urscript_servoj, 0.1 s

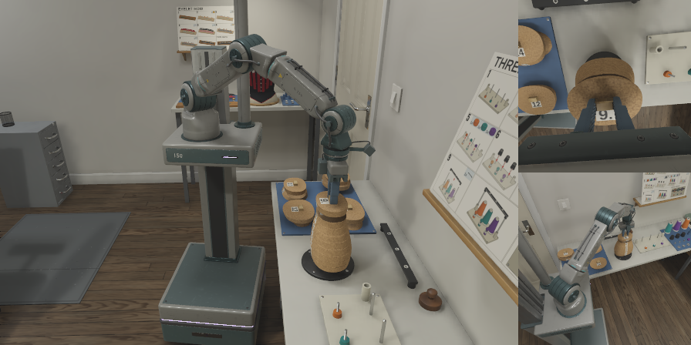R joints -43 56 11 64 -11 61 -44, 498 490 224, 0 0 -100, 99 13 0, 27. Torso joints 600. Base. Camera 1455 406 740, -90 -12 -42, -12 99 -2
servoj([-0.7423, 0.9729, 0.1940, 1.1202, -0.1840, 1.0660, -0.7625])
rq_move(193)
set_torso([0.600])
set_base([0.000, 0.000, 0.0000])

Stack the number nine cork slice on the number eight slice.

servoj([-0.7427, 0.9772, 0.1938, 1.1186, -0.1843, 1.0635, -0.7621])
rq_move(212)
set_base([0.000, 0.000, 0.0003])
